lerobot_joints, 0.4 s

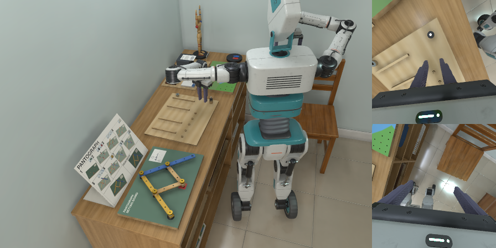R joints 108 38 -88 105 -72 99 -111, 417 -145 331, 0 0 -100, 0 -100 0, 128. L joints 87 88 -108 123 -101 73 -6, 318 397 95, -1 0 -100, -67 -75 1, 36. Torso joints 391. Base. Camera -1349 413 1344, 75 5 -66, 0 -100 -8
{"right_j1.pos": 108.2, "right_j2.pos": 37.7, "right_j3.pos": -87.6, "right_j4.pos": 105.2, "right_j5.pos": -72.4, "right_j6.pos": 98.9, "right_j7.pos": -110.7, "right_grip.pos": 100, "left_j1.pos": 86.8, "left_j2.pos": 88.3, "left_j3.pos": -107.8, "left_j4.pos": 122.5, "left_j5.pos": -101.3, "left_j6.pos": 72.7, "left_j7.pos": -5.8, "left_grip.pos": 28, "t1.pos": 391.5, "forward.pos": 0.0, "left.pos": 0.0, "turn_left.pos": 0.0}

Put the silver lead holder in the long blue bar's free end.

{"right_j1.pos": 108.2, "right_j2.pos": 37.3, "right_j3.pos": -87.7, "right_j4.pos": 105.0, "right_j5.pos": -72.4, "right_j6.pos": 99.0, "right_j7.pos": -110.6, "right_grip.pos": 100, "left_j1.pos": 86.7, "left_j2.pos": 88.6, "left_j3.pos": -107.8, "left_j4.pos": 122.7, "left_j5.pos": -101.5, "left_j6.pos": 72.5, "left_j7.pos": -5.9, "left_grip.pos": 28, "t1.pos": 391.5, "forward.pos": 0.0, "left.pos": 0.0, "turn_left.pos": -7.6}
